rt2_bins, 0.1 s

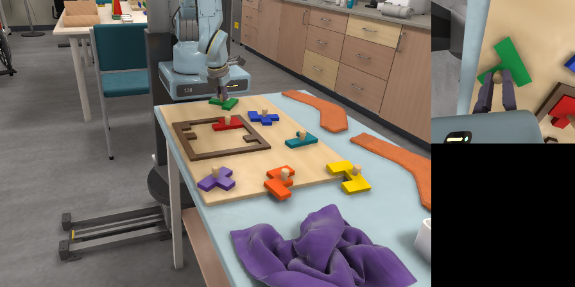R 373 28 46, -16 27 -95, 86 50 0, 16. Camera 1371 -343 437, -83 29 -47, 32 95 1

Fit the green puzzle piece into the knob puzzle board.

0 130 128 133 128 128 126 255
